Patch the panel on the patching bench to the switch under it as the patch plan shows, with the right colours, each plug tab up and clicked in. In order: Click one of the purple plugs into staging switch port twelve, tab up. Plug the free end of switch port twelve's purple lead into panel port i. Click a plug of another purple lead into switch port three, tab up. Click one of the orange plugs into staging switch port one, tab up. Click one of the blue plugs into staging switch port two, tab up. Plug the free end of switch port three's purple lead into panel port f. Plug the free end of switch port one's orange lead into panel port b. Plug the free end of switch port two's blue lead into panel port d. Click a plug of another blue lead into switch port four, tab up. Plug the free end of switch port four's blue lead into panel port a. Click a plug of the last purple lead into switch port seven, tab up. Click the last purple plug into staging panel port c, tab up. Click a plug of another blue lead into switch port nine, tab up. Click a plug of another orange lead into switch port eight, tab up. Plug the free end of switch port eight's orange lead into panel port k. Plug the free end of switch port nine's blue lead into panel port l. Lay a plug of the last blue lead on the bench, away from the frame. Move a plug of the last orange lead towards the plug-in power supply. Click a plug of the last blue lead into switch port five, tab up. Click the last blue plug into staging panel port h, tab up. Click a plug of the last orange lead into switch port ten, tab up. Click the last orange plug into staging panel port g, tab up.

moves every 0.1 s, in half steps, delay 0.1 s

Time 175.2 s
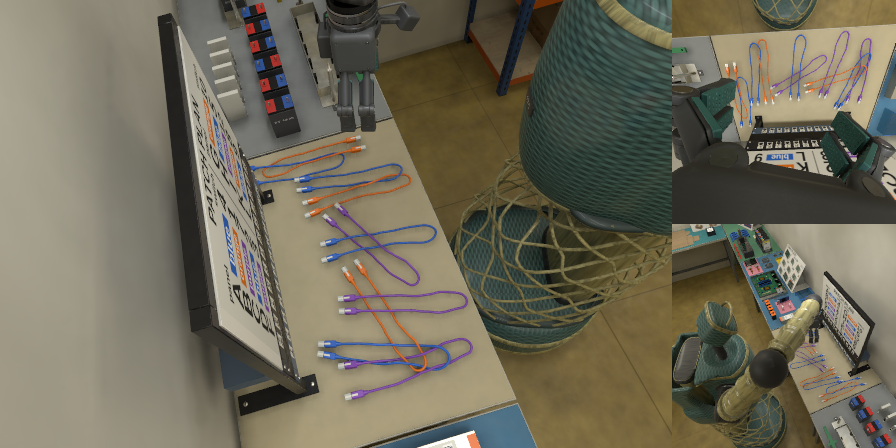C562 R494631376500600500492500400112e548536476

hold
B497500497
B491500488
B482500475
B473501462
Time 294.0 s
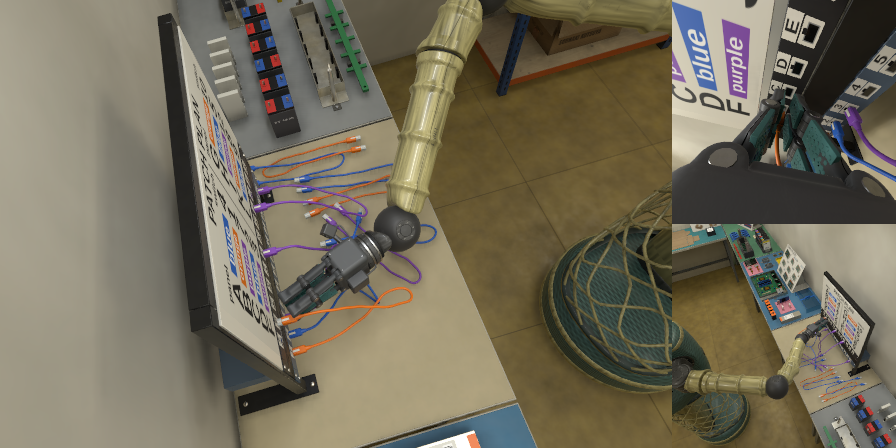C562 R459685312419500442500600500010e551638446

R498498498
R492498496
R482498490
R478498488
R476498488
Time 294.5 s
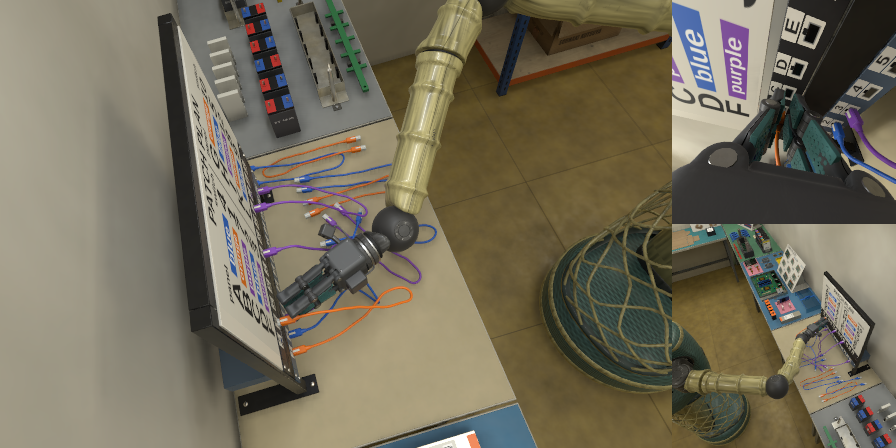C562 R458685311419500441500600500010e551638445

R476498490
hold
R484498492
hold
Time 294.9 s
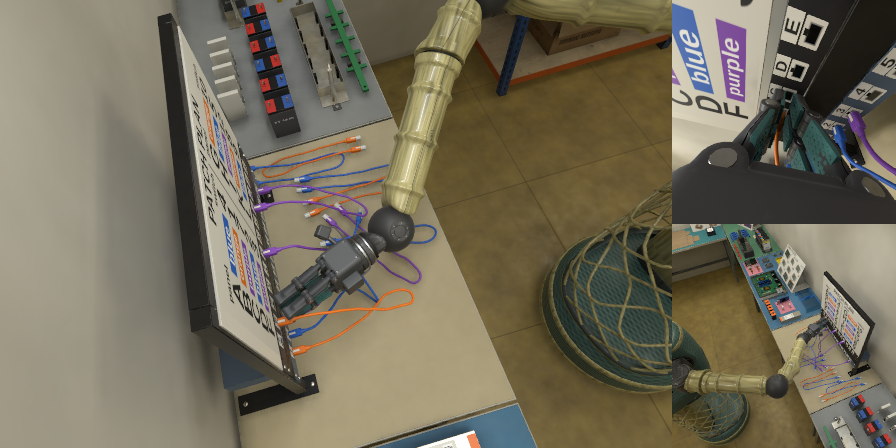C562 R457685311419500441500600500010e551638444

hold
hold
hold
hold
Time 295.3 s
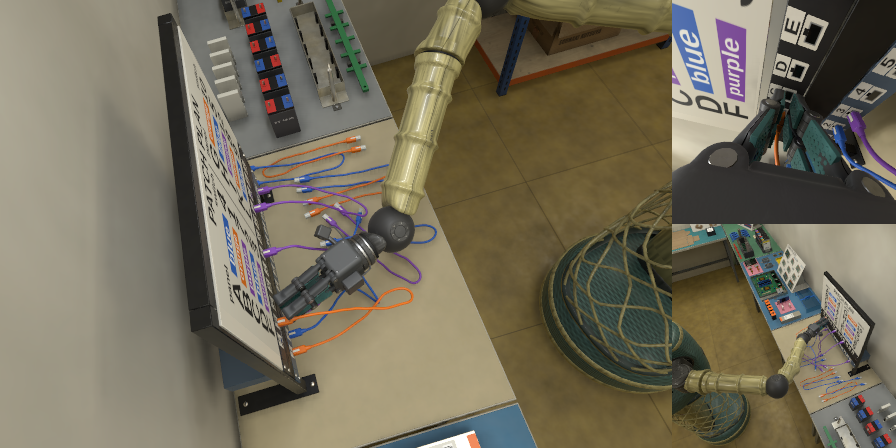C562 R457685311419500441500600500010e551638444

R486498492
R494498496
R502498500
R504498500
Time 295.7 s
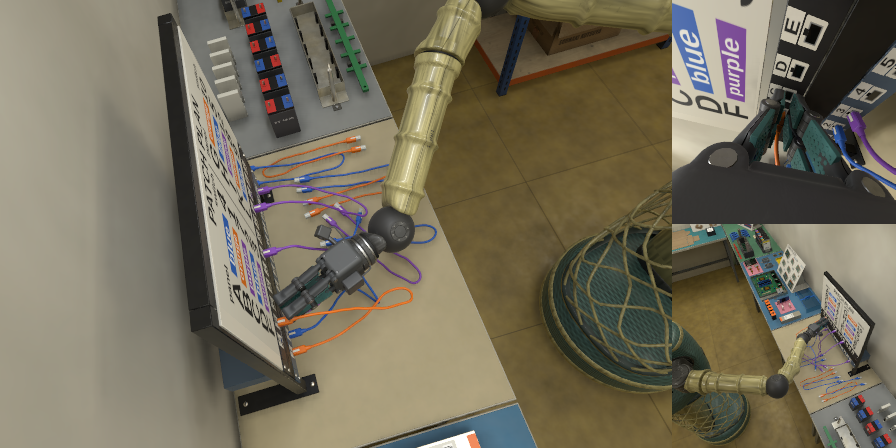C562 R457685311419500441500600500010e551638444

R502498502
R502498500
hold
hold
R502498502500500500515
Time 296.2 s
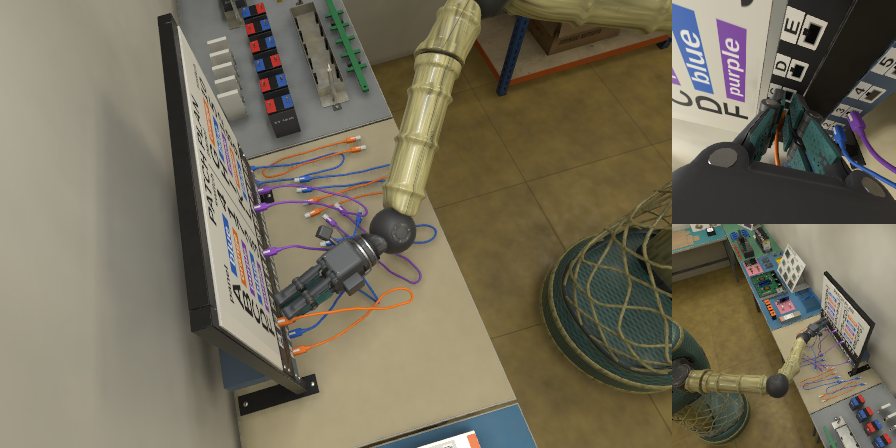C562 R457685311419500442500600500010e551638444

hold
hold
hold
R502500496
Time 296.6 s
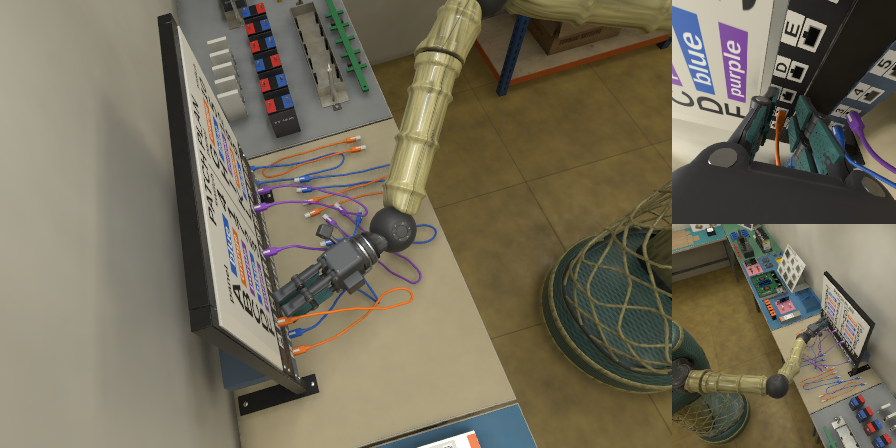C562 R457685311419500442500600500025e551638445

hold
hold
hold
R506498508
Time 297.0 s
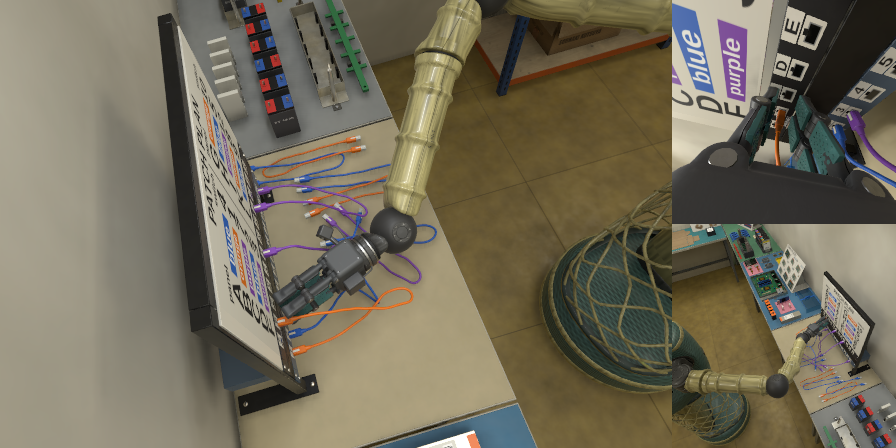C562 R457685311418500442500600500025e551638444

R514498516
R524498526
R532498530
R540496532
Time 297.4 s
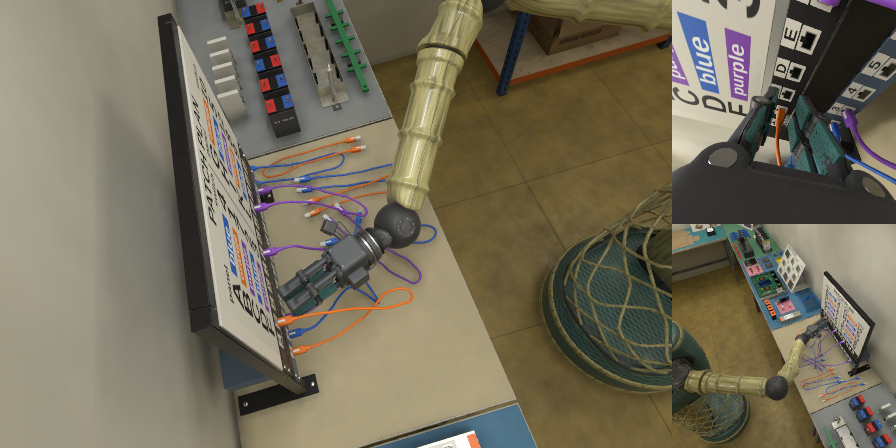C562 R461685315418500442500600500025e553637450

R546490530
R542474524
R536460516502498502500e516482536
R526462514508492504500e516486534
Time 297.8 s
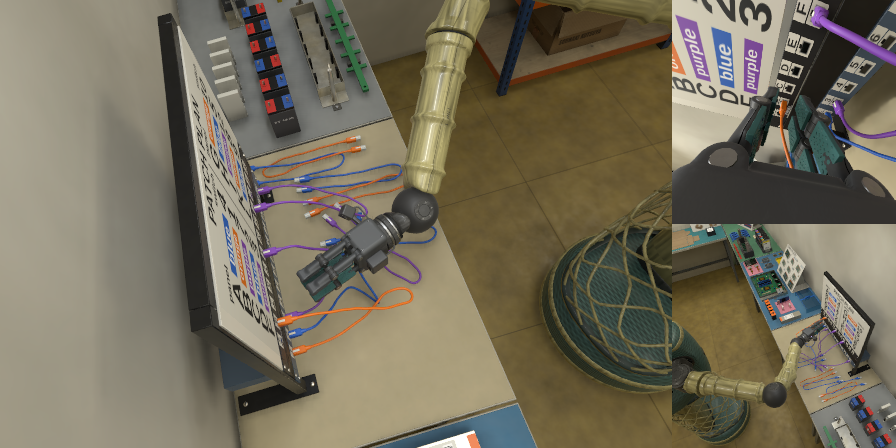C562 R469682321418500442500600500025e555635457

R520470518514482510500e522486548
R526462528526464522500e534486572
R536454534534454532500e542498586
R530464528528462526500e534512568
